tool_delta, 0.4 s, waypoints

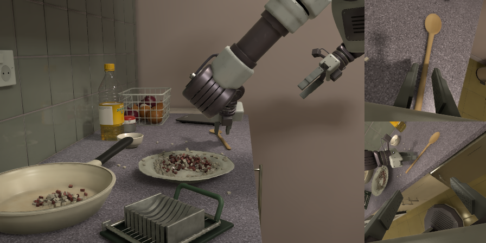R 417 139 1251, -74 67 1, 34 37 86, 104. L 135 286 1251, -4 77 63, 100 0 6, 28. Camera 318, 0 19 98, 100 1 0

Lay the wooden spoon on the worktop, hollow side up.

R500500501500500500500 L512450491492477517500
